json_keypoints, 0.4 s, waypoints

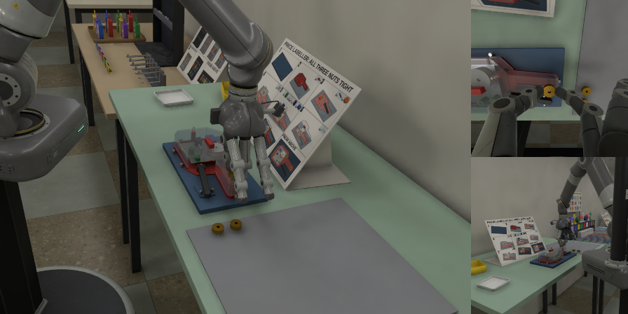R 555 31 946, 0 0 -100, 46 -89 0, 20, tips 0 -23 175, 30 123 159, 0 20 178, -30 126 155. Base. Camera 608 -770 1450, -6 86 -51, 99 12 9
{"arm": {"points": [554.9, 30.8, 1065.7, 545.6, 48.8, 945.8, 563.9, 13.4, 945.7], "thumb": [0.0, -23.0, 175.3], "index": [30.3, 122.8, 158.7], "middle": [0.0, 20.2, 177.6], "ring": [-30.3, 126.1, 155.1]}, "base": [0.0, 0.0, 0.000]}

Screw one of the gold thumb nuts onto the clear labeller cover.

{"arm": {"points": [554.8, 30.7, 1065.6, 559.9, 43.1, 945.6, 549.8, 19.2, 945.5], "thumb": [0.0, -15.6, 172.8], "index": [30.3, 126.2, 155.4], "middle": [0.0, 7.7, 173.4], "ring": [-30.3, 126.2, 155.0]}}
